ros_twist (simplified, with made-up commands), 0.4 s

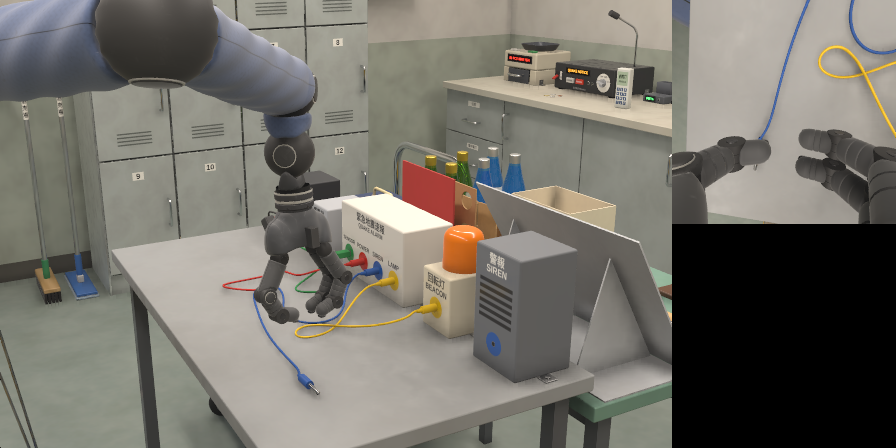R 585 -466 85, 3 -9 -100, 99 17 1, 25, tips 0 -25 159, 15 24 160, -15 23 160. Camera 86 -1568 620, 43 85 -30, 89 -46 -2

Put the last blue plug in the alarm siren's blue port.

twist: {linear: {x: -0.067, y: -0.083, z: -0.093}, angular: {x: 0.00, y: -0.01, z: -0.27}}
gripper: {position: 0.025}
thumb: {thumb_x: 0.000, thumb_y: 0.000, thumb_z: 0.000}
index: {index_x: 0.000, index_y: 0.000, index_z: 0.000}
middle: {middle_x: 0.000, middle_y: 0.000, middle_z: 0.000}
